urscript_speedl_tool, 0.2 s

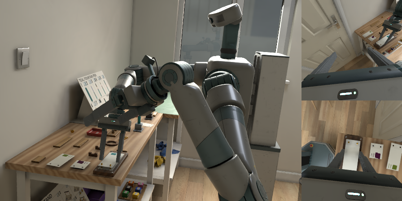R -132 527 1233, -7 93 -35, -98 0 19, 59. L -109 261 882, -69 59 40, 59 15 79, 128. Base. Camera 1349, 1 22 98, 100 -7 0

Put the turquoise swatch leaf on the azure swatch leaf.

speedl(in_tool([-0.007, 0.003, 0.002, 0.00, 0.00, 0.00]), a=5) # right
rq_move(144) # right
speedl(in_tool([0.000, 0.000, 0.000, 0.00, 0.00, 0.00]), a=5) # left
rq_move(0) # left
set_base([0.000, 0.000, 0.00])
